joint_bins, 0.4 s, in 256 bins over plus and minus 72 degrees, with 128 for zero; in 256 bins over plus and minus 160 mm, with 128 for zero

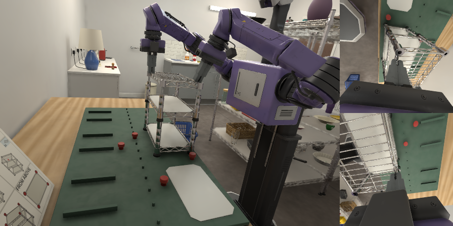R joints 120 3 72 44 -12 -127 -5, 591 -47 298, -2 0 -100, 100 0 -2, 4. L joints 109 50 105 114 -39 -114 14, 451 123 300, 29 -22 -93, 96 0 29, 4. Torso joints 672. Base. Camera 771 807 407, -30 -90 -32, -95 28 10

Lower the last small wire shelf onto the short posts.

127 129 128 130 126 131 127 0 127 129 128 129 126 129 128 0 128 128 128 128
